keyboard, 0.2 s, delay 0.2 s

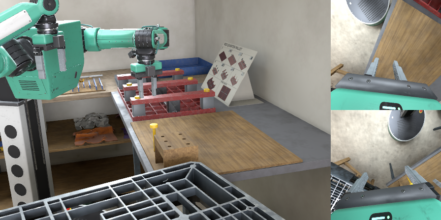R -370 238 1244, 0 100 0, 29 0 96, 110. L -84 384 1466, -1 100 2, 88 0 47, 43. Base. Camera 576, -1 29 96, 100 4 0

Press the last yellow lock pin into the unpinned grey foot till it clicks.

L> d11 f6 s46
